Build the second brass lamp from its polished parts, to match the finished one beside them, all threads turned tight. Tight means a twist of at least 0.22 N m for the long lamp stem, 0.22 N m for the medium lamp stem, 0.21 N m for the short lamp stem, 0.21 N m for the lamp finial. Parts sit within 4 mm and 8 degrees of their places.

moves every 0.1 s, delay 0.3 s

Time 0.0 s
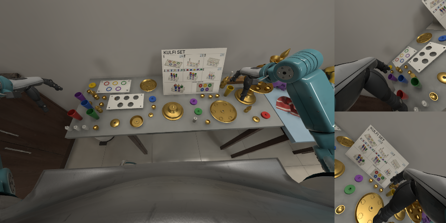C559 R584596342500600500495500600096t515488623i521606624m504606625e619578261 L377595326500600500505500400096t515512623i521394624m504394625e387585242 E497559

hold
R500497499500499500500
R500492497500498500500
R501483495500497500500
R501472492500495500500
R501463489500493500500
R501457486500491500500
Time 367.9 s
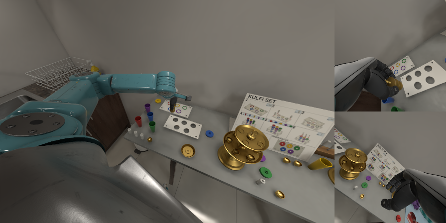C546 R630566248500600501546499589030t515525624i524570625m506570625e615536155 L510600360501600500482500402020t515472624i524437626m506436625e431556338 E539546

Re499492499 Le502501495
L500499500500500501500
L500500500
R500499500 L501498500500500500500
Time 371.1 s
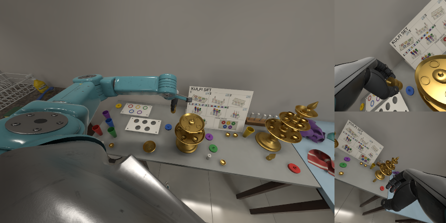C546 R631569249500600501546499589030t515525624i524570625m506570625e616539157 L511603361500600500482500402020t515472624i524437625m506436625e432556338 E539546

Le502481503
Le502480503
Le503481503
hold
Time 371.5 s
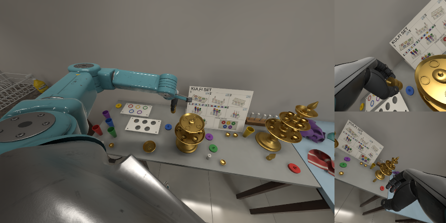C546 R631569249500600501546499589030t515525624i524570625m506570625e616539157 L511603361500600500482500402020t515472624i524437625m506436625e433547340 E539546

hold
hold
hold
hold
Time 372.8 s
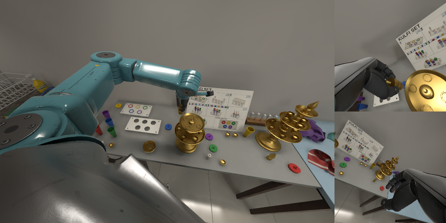C546 R631569249500600501546499589030t515525624i524570625m506570625e616539157 L526598351503600494535494407020t515472624i524437625m506436625e459541344 E539546

L514503491499487499500e525491494
L506501496500494499500e511494497
hold
hold
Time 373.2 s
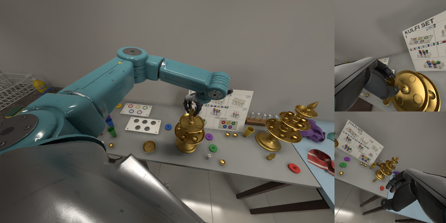C546 R631569249500600501546499589030t515525624i524570625m506570625e616539157 L534599346505600493558491419020t515472624i524437625m506436625e476537342 E539546

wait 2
L500502501
L500505501e500498500
L499507501e503494499
L500506500e503495499
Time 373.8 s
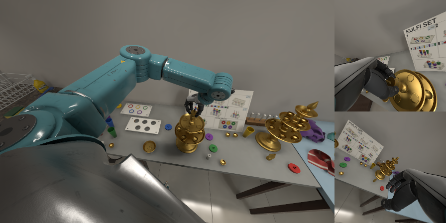C546 R631569249500600501546499589030t515525624i524570625m506570625e616539157 L535599346506600493558491419020t515472624i524437625m506436625e477537341 E539546

L499507500
L499508500
hold
L499502500
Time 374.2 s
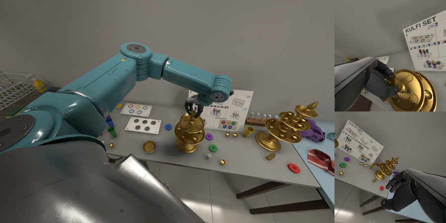C546 R631569249500600501546499589030t515525624i524570625m506570625e616539157 L535602346506600493558491419020t515472624i524437625m506436625e477536342 E539546

hold
hold
L499502500500505500500
L499502500500512500500
L500502501500522501500
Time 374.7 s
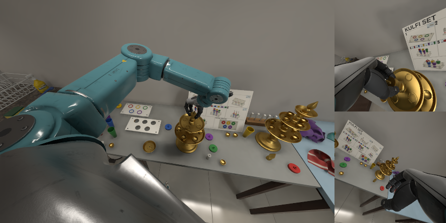C546 R631569249500600501546499589030t515525624i524570625m506570625e616539157 L535603346506600493558491419020t516472624i524437625m506437624e478536341 E539546

L500502500500531501500
L500502500500541500500e474492505
L500502500500549500500
L500502499500553500500
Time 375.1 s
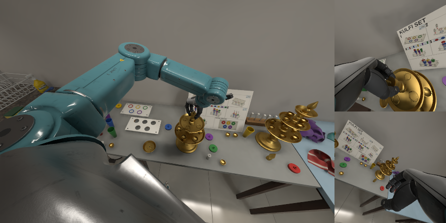C546 R631569249500600501546499589030t515525624i524570625m506570625e616539157 L535603346503600492532491406020t516472624i524437625m506437624e473535343 E539546

L500502499500554500500e462497502
L499502498500554500500
L499502498500554500500
L498502498500550500500t499483495i499511496
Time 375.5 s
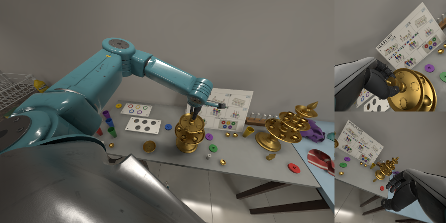C546 R631570249500600501546499589030t515525624i524570625m506570625e616539157 L536604346497600491459491409020t516472624i524437625m506437624e458533344 E539546

Re501500500 L498502498500545500500e486493498
L498502498500542500500
L498502499500540500500
L497502499499539500500
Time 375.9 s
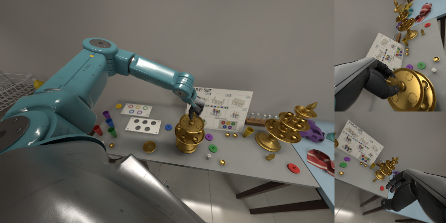C546 R631570249500600501546499589030t515525624i524570625m506570625e616539157 L535604346492600495412491453020t516471624i524436625m506436625e448531344 E539546

L497502499499540500500e507509502
L497502499500542500500
L497502499500544500500
L497502500500548501500
